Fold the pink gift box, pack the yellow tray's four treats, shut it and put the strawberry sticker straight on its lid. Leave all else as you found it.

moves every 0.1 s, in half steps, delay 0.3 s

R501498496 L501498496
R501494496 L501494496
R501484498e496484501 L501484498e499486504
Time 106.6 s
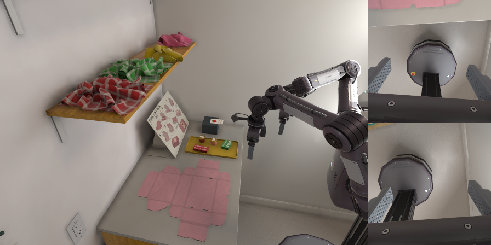C532 R624675507500600500539500592110e699602520 L566660445500600500539500592110e608592378

R501470498e496468501 L501470496e495470503
R501458496e496458499 L503458497e497462503
R503448497e497454495 L503450497e504458508
R503448499e497454497 L501450496e504458508
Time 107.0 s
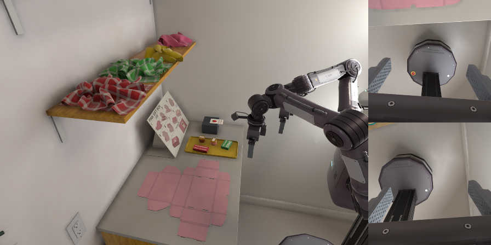C532 R624672507500600500539500592110e699600520 L566657445500600500539500592110e608591378

R501454498e494456498 L501454496e500460506
R501458496e494458500 L501460498e498462506
R501460496e496460501 L501462498e499462504
R501460496e496460501 L501460496e499462504
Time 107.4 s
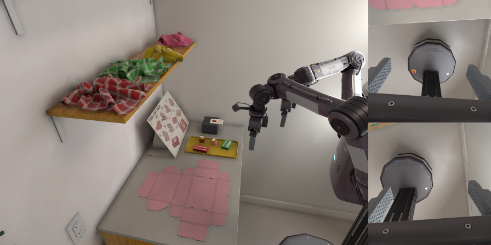C532 R624663507500600500539500592110e700591520 L567648444500600500539500592110e609581378

R501458496e496460501 L501458496e499462504
R501458496e496458501 L501458496e499462504
R501460496e496458501 L501460496e497462503
R503466499e495460503 L501466496e494464500
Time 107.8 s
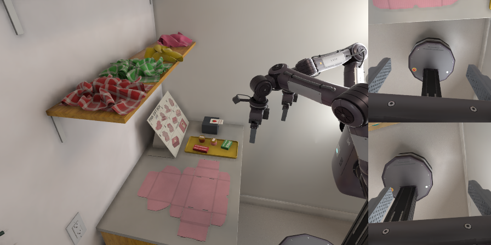C532 R624652507500600500539500592110e699582520 L566638445500600500539500592110e609572378

R503478499e494470506 L503480497e490472499
L503492497
hold
R501498496
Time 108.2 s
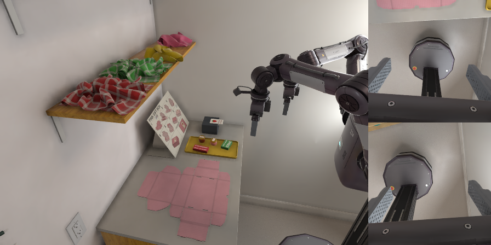C532 R624644507500600500539500592110e699573520 L566630445500600500539500592110e609563378

hold
L501498496
B501501501
B508504506
B519509514
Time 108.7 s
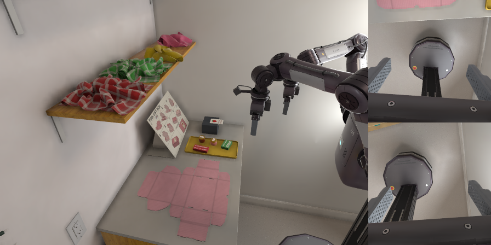C532 R624644507500600500539500592110e699571521 L566629445500600500539500592110e608561378

B530515522
B537520527
B541522530
B541522530
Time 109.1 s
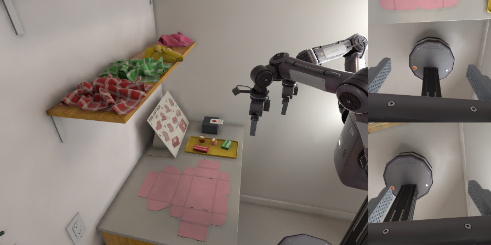C532 R620644506499600500537500593110e692571521 L563629442500600500537500593110e604561376

B537520527
B530516522
B520511515
B509505507
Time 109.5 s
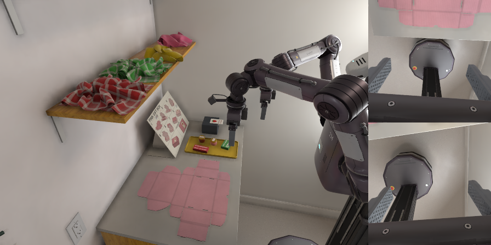C532 R589645497501600500529500596110e663571519 L538630429501600500528500596110e588562367

hold
hold
hold
hold
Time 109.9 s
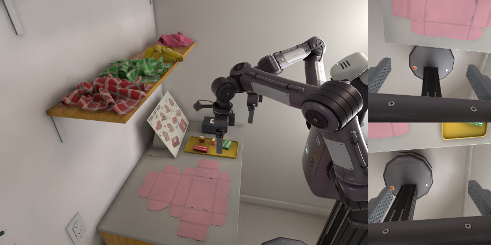C532 R575644491500600500524500597110e648571517 L527630420501600500524500597110e580561361

hold
hold
hold
hold
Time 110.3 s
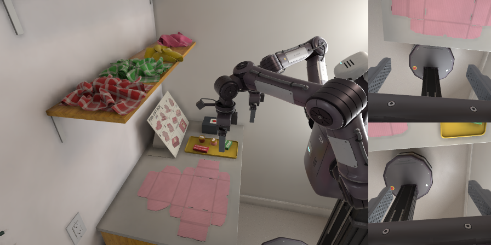C532 R577644492500600500524500597110e648571517 L529629421500600500524500597110e580561362

hold
L497540484501500504500
L488584471503500509500
L485608463505500512500
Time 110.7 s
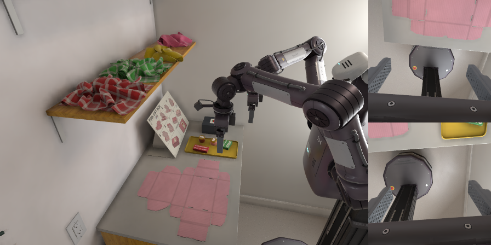C532 R575644492500600500524500597110e648571517 L528629421501600500524500597110e580561361

L483614461505500516500
L487616462505500516500e445558442
L489616463505500516500e441572447
L486618464503500516500e444582452
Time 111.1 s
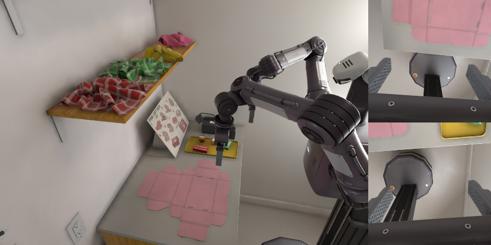C532 R575644492500600500524500597110e647571517 L526645416494600501524500597110e571567350

L486614464503500516500e452582459
L488598467504500514500e465572465
L490576474503500509500
L497542484502500507500
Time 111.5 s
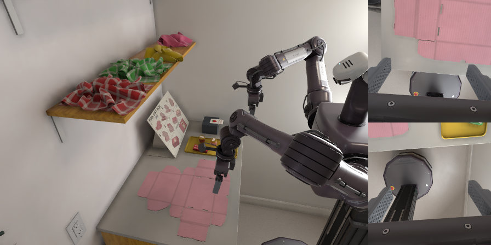C532 R576644492500600500524500597110e648571517 L523672408482598504524500597110e559582338

hold
hold
hold
hold
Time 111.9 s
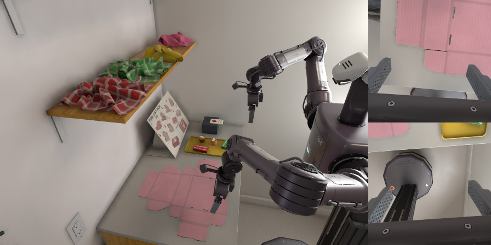C532 R575644491500600500524500597110e648571517 L520689403475597506523500597110e554594332

hold
hold
L501498496
hold
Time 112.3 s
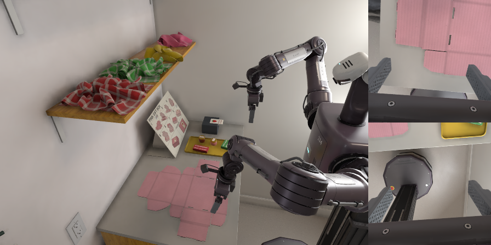C532 R576644492500600500524500597110e648571517 L521689403474596506523500597110e555594332

hold
hold
hold
R501498503499502502500
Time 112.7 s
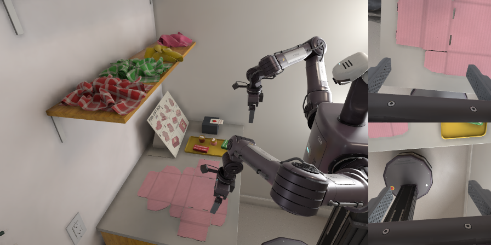C532 R576644491500600500524500597110e648571517 L521689402474596506523500597110e555594332

R501498509499504504500
R502496513497506503500
R504496520496510505500e515506507
R502498526495514509500e524510510
R503498530494514511500e527518513
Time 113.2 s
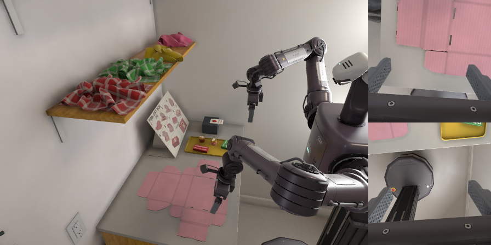C532 R575644493499600499526501597110e648572518 L520689402474596506523500597110e555594331

R503500535492516510500e529524516
R504502539490518511500e530530518
R504504539490520511500e533536521
R505510537487520513500e531542523
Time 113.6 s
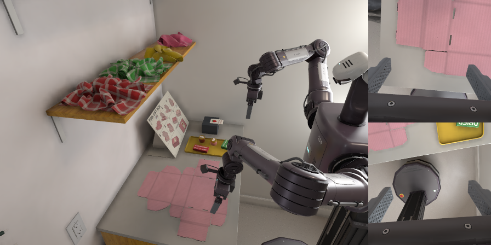C532 R575644498493600496534507594110e654575520 L520689402474596506523500597110e554593332

R503516535486520512500e532546523
R500522532484518511500e528552524
R496528526482518511500e523558526
R492532518482516511500e517562526
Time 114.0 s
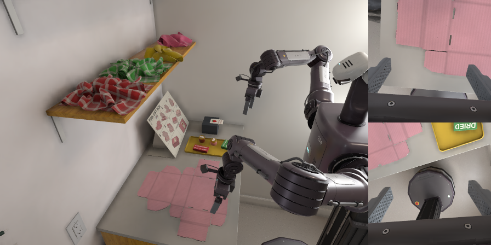C532 R576645507483598488546518587110e662584525 L521689402474596506523500597110e555594332

R489538509482514511500e508568526
R482542496480512508500e500574527
R476544484479508508500e488574525
R469548471481504506500e479572525
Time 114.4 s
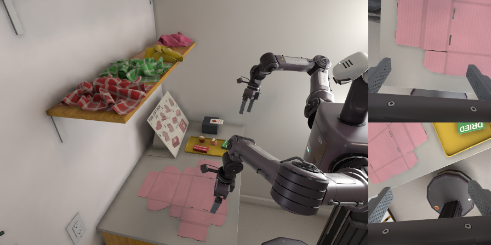C532 R574652514472593477555535576110e668598531 L521689403474596506523500597110e555594332

R464548461484500505500e463572524
R460546449484496503500e451568522
R457542438487492502500
R458538429491490501500e432554516 Le499502504
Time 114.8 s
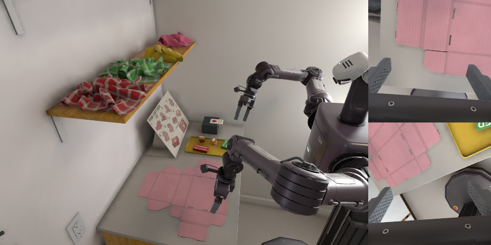C532 R567663510465586463557551564110e667614537 L521689403474596506523500597110e555594331

R457534425496488499500e425544511
R458530421500486500500e418532507
R463530421504484499500e417514502
R468526422507482498500e415502497
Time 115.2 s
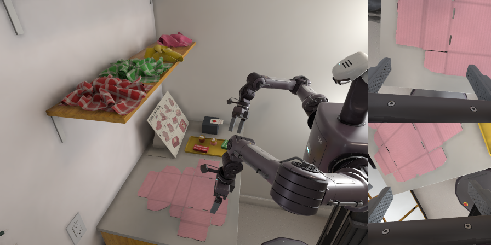C532 R557673496467582453552557563110e655627540 L520689403474596506523500597110e555594331

R472522430511482499500e416494494
R478524438517484499500e420484489
R483524448521484500500e425474486
R486522460523484501500e431468480
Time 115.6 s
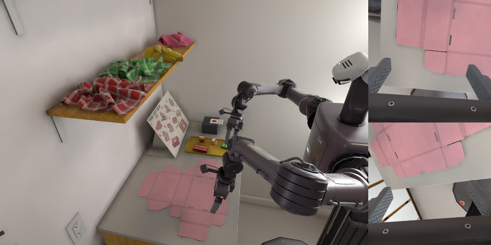C532 R549679479474584453544554572110e637631541 L520689402474596506523500597110e555594331

R487520470525486502500e435462479
R487518481527490502500e442456477
R488514492527492502500e449454475
R489512503527492502500e454456472
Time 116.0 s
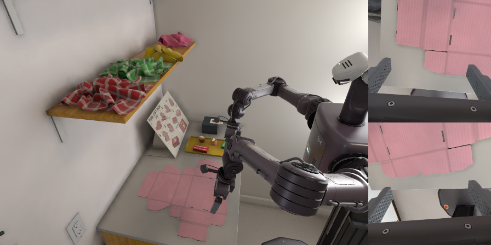C532 R545685469479591464534541585110e621625537 L520689402474596506523500597110e555594331

R490510511527492502500e461458472
R491506516524494504500e469458473
R490502518523496506500e475460475
R491500520522498505500e476466475
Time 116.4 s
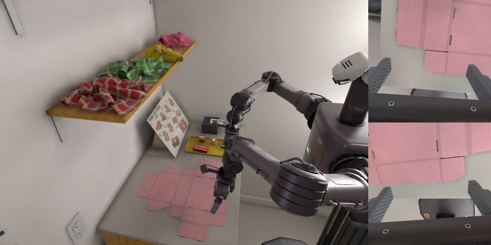C532 R542689468480596482528523593110e610615532 L520689402474596506523500597110e555594331

R494498519518498504500e483470480
R494498517514498502500e487476483
R495498515512498502500e488482486
R497496510508500502500e493486489
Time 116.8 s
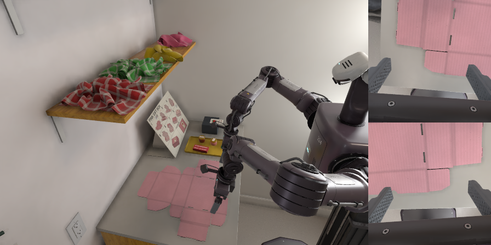C532 R539689472477597498524508597110e605607527 L520689402474596506523500597110e555593331

R500498506504500501500
R502498501502500501500
hold
R503498499
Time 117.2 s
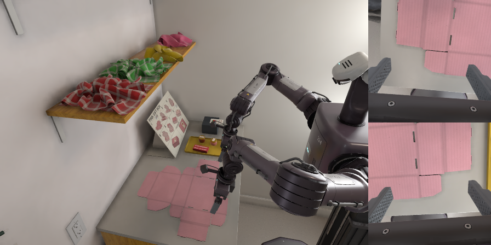C532 R538689475475597505524501597110e603602524 L520689402474596506523500597110e555594331

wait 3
R503498499
hold
R505498497
hold
R503498499
hold
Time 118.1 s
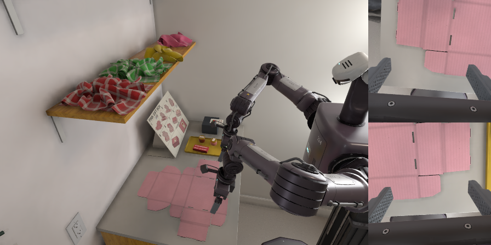C532 R538689475475597506524500597110e603602524 L520689402474596506523500597110e555594331

R487508508500500500460 L485508501500500500460e490516505
R462524521500500500460 L456524505500500500460e477538512
R441540533500500500460 L432540509500502500460
R431548538502500501460 L421546510500502500460
R430548540502502501460 L418546511500500500460e474546536
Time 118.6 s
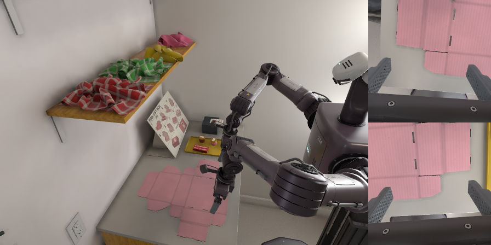C532 R537690476475597506524500597110e602602524 L519689402474596506523500597110e554595332

R432544541500502500460 L421546510500500500460e475550538
R431544538499500502460 L422546508502502501460
R431544538499500502460e457528465 L421544510501502503460
R433548539500502500463 L423548511499500502464
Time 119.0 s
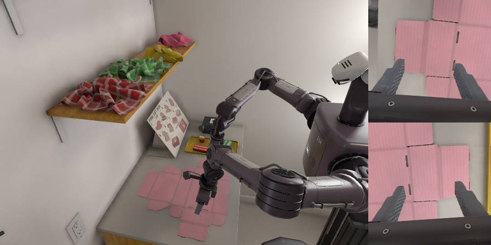C532 R522700484475597507524499597066e596607520 L502699405475597506524500597065e548604338

R436554536 L425554509
R451560528501500503500 L441560508
R472562516 L467562504
R492552506 L491550501
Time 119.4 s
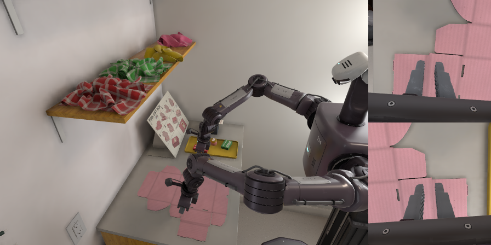C532 R505710493476597506525500597008e587614513 L484710407475597506525500597007e544613348

R503530499 L502530501
R505516497 L503516499
R504516499 L503516499e499512516
R502514501e487510487 L503512499
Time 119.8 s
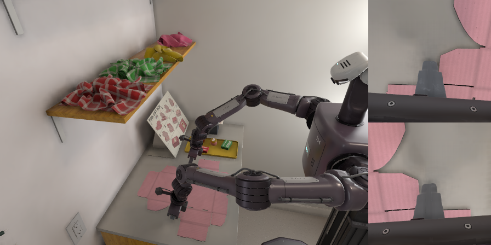C532 R497724497475597507525499597000e581624507 L475724408475597506525500597000e542624357

hold
hold
L501504498
hold
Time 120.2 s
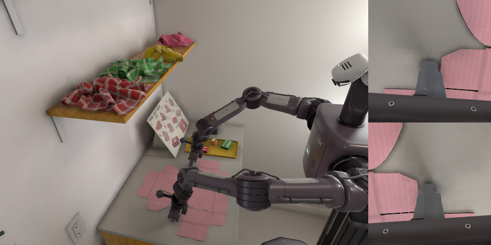C532 R498727497475596507525500597000e581626507 L475727408475597506525500597000e542625358

R500504494 L503502503
R499500485 L506498515
R495500475 L506496513
R495498471 L501496496
R496500473 L499498485
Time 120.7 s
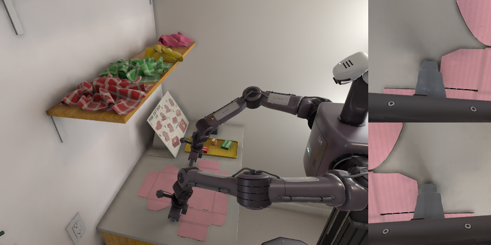C532 R498727497475597507525499597000e581625506 L475727408475597506525500597000e542625359

R497500478 L502498492502502501500
L503498499
hold
R500498487 L503496503
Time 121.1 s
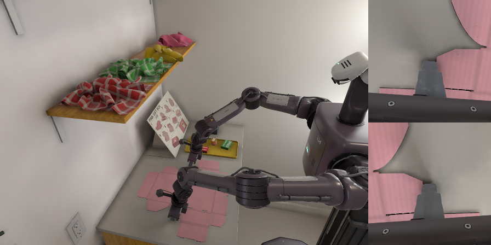C532 R497727494475597508525498597000e579625504 L475727408475597506525501597000e542625359

R500490487 L505490504
R500482487 L505480504
R500474487 L506474508
R499470483496500501500 L508470513503500499500
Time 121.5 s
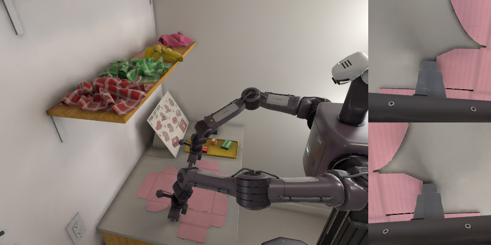C532 R496727493475597508525498597000e579625504 L475727408474597506525501597000e542625358

R499468479493500502500 L509468518505500497500
R497468472488498505500 L511470525512502495500
R495470465479498506500 L513472532521502494500
R491476455473498506500 L514478540527500494500
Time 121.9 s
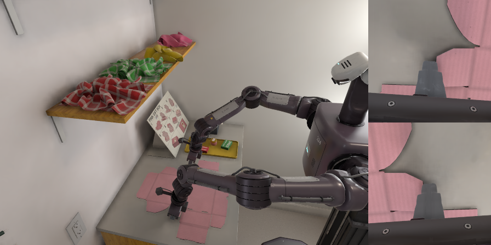C532 R496723492475597508526499597000e579623504 L475722408475597506525501597000e542622357

R489484444470498507500 L517484552530500491500
R487492443468500508500e507514511 L516492554533500490500
R487496443463500509500 L516496556537500491500
R487506443468500508500 L520508555532500493500
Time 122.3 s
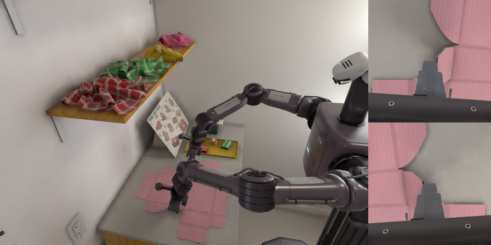C532 R495716486472596495525512596000e582622508 L476716414477596519525487596000e542620352

R490522448479500508500 L517522550521500494500
R492530460488500505500 L514530540512502495500e501528530
R496534473 L510534526
R498530487 L506530513
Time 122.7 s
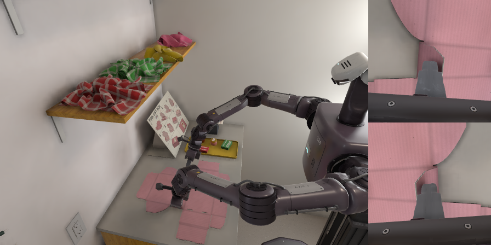C532 R491716474466590472523537590000e584626511 L479716426484590541523463590000e543626348

R502522492 L505522504
R503510499 L503510499
hold
R505490504 L502490494
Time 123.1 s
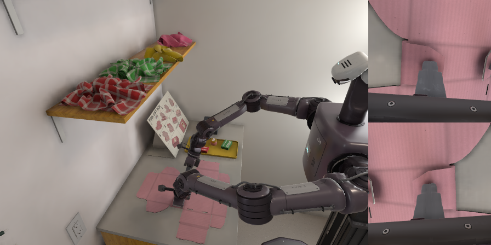C532 R490723467465588467523542588000e582632508 L481723433486588546523457587000e542631352

R507470511 L500468487
R508456526504500499500 L496454473495500503500
R514454542511500497500 L491454455488500505500
R520450542514500496500e504456508 L495450452486500504500
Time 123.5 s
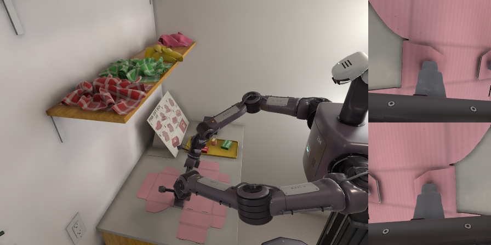C532 R490724467465588467523542588000e582633508 L481724433486588546523458588000e542632352

R524438529511500497500 L504438461491500503500
R520444515 L511446474e504462487
R513472506503500499500 L508474488498500499500e501482503
hold
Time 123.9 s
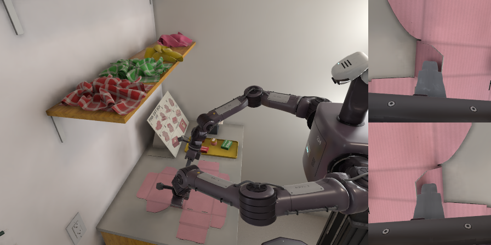C532 R492714475466590473523536590000e585625512 L479714425484590540524464590000e543624347

hold
hold
hold
hold
